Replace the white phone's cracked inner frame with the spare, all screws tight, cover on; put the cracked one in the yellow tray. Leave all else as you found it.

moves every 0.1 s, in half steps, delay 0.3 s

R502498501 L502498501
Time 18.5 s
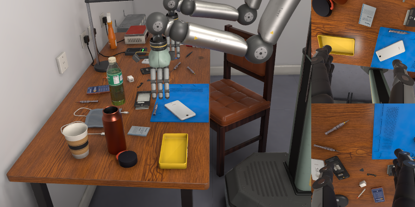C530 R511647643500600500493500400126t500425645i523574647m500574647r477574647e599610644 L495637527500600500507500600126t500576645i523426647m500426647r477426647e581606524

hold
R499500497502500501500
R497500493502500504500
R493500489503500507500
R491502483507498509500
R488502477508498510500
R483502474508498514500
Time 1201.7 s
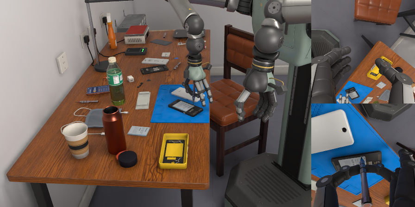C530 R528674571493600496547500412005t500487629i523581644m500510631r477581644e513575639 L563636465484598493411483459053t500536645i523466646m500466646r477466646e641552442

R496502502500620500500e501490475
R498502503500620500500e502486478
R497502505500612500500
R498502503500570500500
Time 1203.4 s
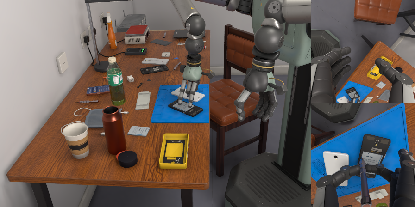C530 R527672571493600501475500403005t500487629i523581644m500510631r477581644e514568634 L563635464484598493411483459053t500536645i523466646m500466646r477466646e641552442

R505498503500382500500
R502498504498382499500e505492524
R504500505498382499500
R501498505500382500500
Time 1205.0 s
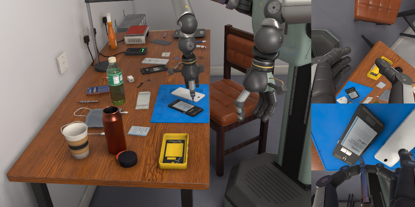C530 R527672573507600501483500599005t500487629i523581644m500510631r477581644e516561634 L563635465484598493411483459053t500536645i523466646m500466646r477466646e641552442

R498498499500380500500
R499498497500382500500e509476468
R501500498500390500500
R501498498500432500500
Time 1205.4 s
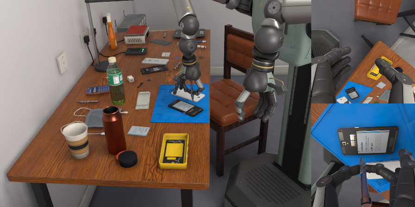C530 R526672573504600506412500548005t500487629i523581644m500510631r477581644e517559629 L563636465484598493411483459053t500536645i523466646m500466646r477466646e641552442

R502498501500476500500
hold
hold
R501508503
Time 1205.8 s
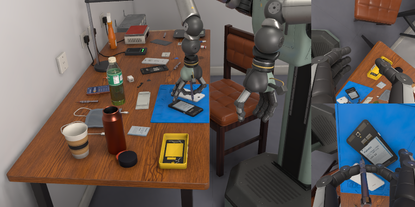C530 R526672572499600508401500486005t500487629i523581644m500510631r477581644e518556625 L563636464484598493411483459053t500536645i523466646m500466646r477466646e641552442

R501516503
R502512501
R502502501497508501500
R502502504497550501500
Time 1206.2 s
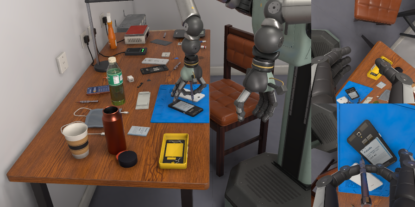C530 R526674572499600508401500486005t500487629i523581644m500510631r477581644e517557625 L563636465484598493411483459053t500536645i523466646m500466646r477466646e641552442

R501502505500594500500e492516518
R500502507501616498500
R503502507500618500500
R503502507500620500500
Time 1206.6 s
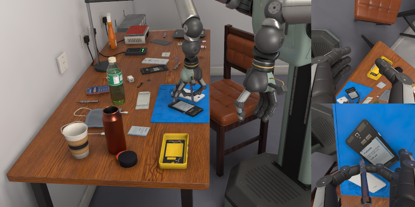C530 R526674572501600507402500522005t500487629i523581644m500510631r477581644e517559627 L563635465484598493411483459053t500536645i523466646m500466646r477466646e641552442

R504502505500620500500e494524529
R504502505500622500500
R507502504500622500500
R507502504500620500500e498522527
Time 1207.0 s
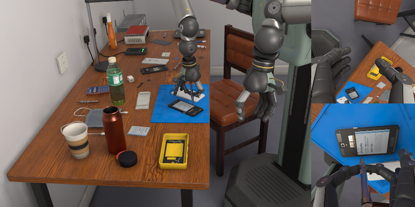C530 R526674573506600503445500583005t500487629i523581644m500510631r477581644e515564634 L563636464484598493411483458053t500536645i523466646m500466646r477466646e641552442

R506502501500620500500e498518522
R506502501501622498500
R506502501501620498500
R505502499500620500500e499514506
